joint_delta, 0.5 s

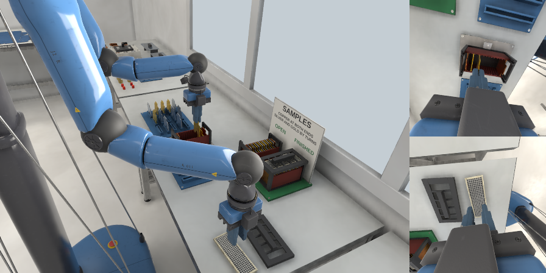R joints 36 6 82 0 -88 47, 396 -447 881, 0 0 -100, -99 -12 0, 20. L joints -20 15 81 0 -96 -69, 501 62 939, 0 0 -100, -100 -1 0, 2. Torso joints 845. Base. Camera 122 -825 1478, 36 76 -54, 91 -41 2

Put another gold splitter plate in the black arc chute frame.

L500506413500582500498 B500500500
